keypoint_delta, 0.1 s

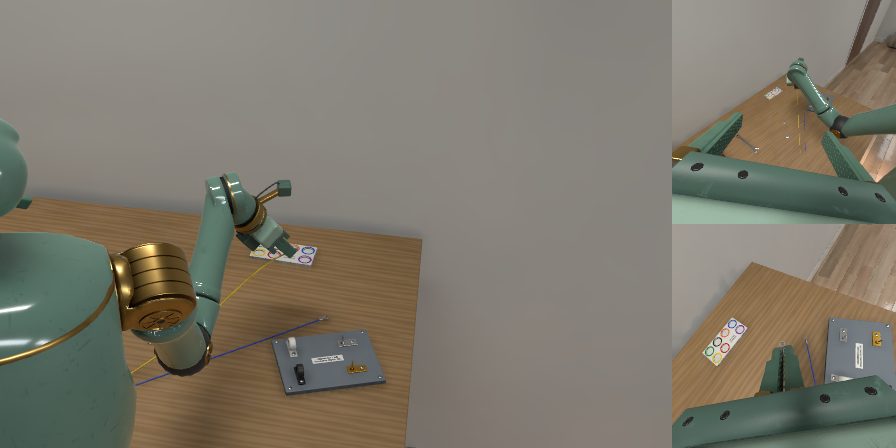R -37 1143 1614, 53 77 34, 56 -2 -83, 4. L -463 844 1362, 67 50 55, 48 28 -83, 110. Base. Camera 1306, 3 56 83, 100 -5 0

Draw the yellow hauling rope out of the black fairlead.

R516551509499503494494503502 L500500500 B500500500
